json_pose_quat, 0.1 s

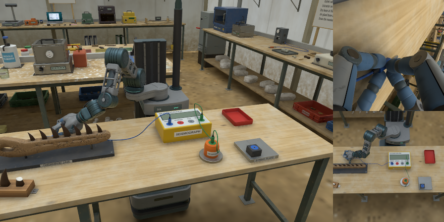R 343 -592 31, -19 -81 -56, -78 -22 59, 8, tips 0 -19 155, 8 0 153, 0 8 153, -19 0 155. Base. Camera 1512 -336 695, -86 24 -44, 26 97 1
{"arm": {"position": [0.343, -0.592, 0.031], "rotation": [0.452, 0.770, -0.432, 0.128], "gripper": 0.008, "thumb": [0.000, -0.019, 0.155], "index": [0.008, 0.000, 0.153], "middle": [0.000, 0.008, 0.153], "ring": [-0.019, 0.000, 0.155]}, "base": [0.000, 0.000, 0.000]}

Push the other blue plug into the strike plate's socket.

{"arm": {"position": [0.344, -0.592, 0.052], "gripper": 0.000, "thumb": [0.000, -0.003, 0.147], "index": [-0.013, 0.000, 0.139], "middle": [0.000, -0.013, 0.139], "ring": [0.007, 0.000, 0.139]}}
